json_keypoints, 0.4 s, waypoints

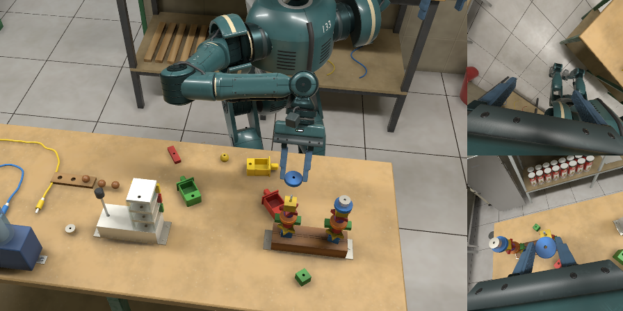R 549 -243 231, 56 -31 -77, -49 -87 0, 40. L 273 315 376, 0 0 -100, 0 -100 0, 110. Base. Camera 1172 -633 1114, -62 24 -75, 36 93 0
{"right": {"points": [482.5, -205.2, 322.9, 563.9, -216.5, 230.5, 534.4, -269.2, 230.6]}, "left": {"points": [272.5, 315.0, 496.3, 272.5, 250.0, 376.2, 272.5, 380.0, 376.3]}, "base": [0.0, 0.0, 0.000]}

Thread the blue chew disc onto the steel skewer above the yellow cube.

{"right": {"points": [491.0, -210.6, 323.3, 569.7, -223.5, 229.5, 542.6, -272.0, 229.8]}}
